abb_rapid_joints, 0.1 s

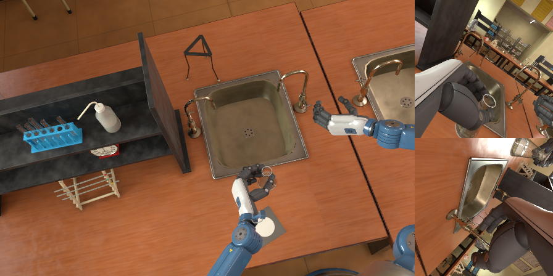R joints 79 121 -87 138 34 -27 -33, 518 -659 183, 68 -68 -27, 62 73 -29, 63, tips 21 26 177, 30 107 178, 6 114 178, -18 108 173, -39 111 155. L joints 77 24 -86 118 24 -37 134, 598 -276 186, -17 -91 -37, -98 19 -2, 28, tips 21 -40 176, 29 -89 178, 6 -90 178, -17 -85 173, -40 -88 156. Torso joints 183. Camera 358 169 1611, 32 -29 -90, -83 -55 -12
T_ROB_R: MoveAbsJ [79.0,121.3,-87.0,138.2,34.0,-26.9,-33.1], vmax, fine, tool0;
T_ROB_R: g_MoveTo 63.0;
T_ROB_R: Set_thumb [21.4,25.9,176.8];
T_ROB_R: Set_index [30.3,106.9,178.2];
T_ROB_R: Set_middle [5.8,113.5,178.1];
T_ROB_R: Set_ring [-17.6,107.6,172.9];
T_ROB_R: Set_little [-39.5,111.1,154.9];
T_ROB_L: MoveAbsJ [76.8,24.2,-86.0,117.6,23.6,-36.9,134.0], vmax, fine, tool0;
T_ROB_L: g_MoveTo 28.5;
T_ROB_L: Set_thumb [21.2,-39.7,176.5];
T_ROB_L: Set_index [29.0,-89.3,177.6];
T_ROB_L: Set_middle [6.5,-89.6,177.8];
T_ROB_L: Set_ring [-17.3,-84.7,172.7];
T_ROB_L: Set_little [-39.6,-87.6,155.5];
Set_torso [182.9];

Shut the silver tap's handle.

T_ROB_R: MoveAbsJ [78.9,121.2,-86.9,138.1,34.1,-27.0,-33.1], vmax, fine, tool0;
T_ROB_R: g_MoveTo 62.3;
T_ROB_R: Set_thumb [21.3,26.4,176.8];
T_ROB_R: Set_index [30.3,107.1,178.2];
T_ROB_R: Set_middle [5.8,111.2,178.1];
T_ROB_R: Set_ring [-17.6,107.7,172.9];
T_ROB_R: Set_little [-39.4,111.1,154.8];
T_ROB_L: MoveAbsJ [78.0,30.0,-87.1,122.7,26.3,-34.0,132.6], vmax, fine, tool0;
T_ROB_L: g_MoveTo 13.8;
T_ROB_L: Set_thumb [22.7,-57.5,171.6];
T_ROB_L: Set_index [28.6,-78.1,174.4];
T_ROB_L: Set_middle [6.0,-84.4,175.8];
T_ROB_L: Set_ring [-17.2,-83.4,172.3];
